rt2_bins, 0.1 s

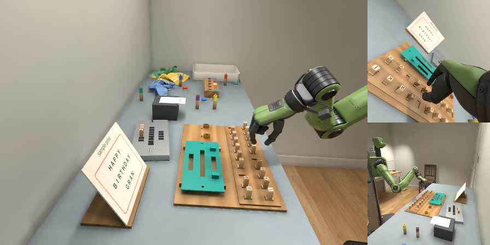R 506 -414 113, -12 -21 -97, 76 -65 4, 11, tips 15 28 125, 15 66 126, 7 44 74, -10 40 66. Base. Camera 1099 -21 482, -55 -72 -42, -80 60 3

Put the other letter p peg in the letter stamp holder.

0 126 128 118 128 128 128 222 128 128 128 128 129 128 128 128 128 128 128 128 128 128 128
